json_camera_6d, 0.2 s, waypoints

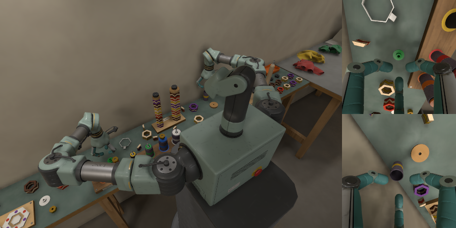R 249 -182 1333, 6 70 71, -49 64 -59, 47, tips 0 -31 132, 27 15 132, -27 16 133. L -345 204 1039, 7 72 69, 94 18 -29, 29, tips 0 23 133, 19 -11 133, -19 -11 132. Base. Camera 924, -7 -72 -69
{"right": {"position": [0.249, -0.182, 1.333], "rotation": [0.869, 0.314, -0.383, -0.492, 0.638, -0.592], "gripper": 0.047, "thumb": [0.000, -0.031, 0.132], "index": [0.027, 0.015, 0.132], "middle": [-0.027, 0.016, 0.133]}, "left": {"position": [-0.345, 0.204, 1.039], "rotation": [0.331, -0.671, 0.663, 0.941, 0.180, -0.288], "gripper": 0.029, "thumb": [0.000, 0.023, 0.133], "index": [0.019, -0.011, 0.133], "middle": [-0.019, -0.011, 0.132]}, "base": [0.000, 0.000, 0.000]}

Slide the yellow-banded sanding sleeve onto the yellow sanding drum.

{"right": {"position": [0.249, -0.182, 1.334], "rotation": [0.869, 0.314, -0.383, -0.492, 0.638, -0.592], "gripper": 0.047, "thumb": [0.000, -0.031, 0.132], "index": [0.027, 0.015, 0.132], "middle": [-0.027, 0.016, 0.133]}, "left": {"position": [-0.343, 0.229, 1.064], "rotation": [0.331, -0.672, 0.663, 0.941, 0.180, -0.287], "gripper": 0.029, "thumb": [0.000, 0.023, 0.133], "index": [0.019, -0.012, 0.133], "middle": [-0.019, -0.010, 0.132]}, "base": [0.000, 0.000, 0.000]}
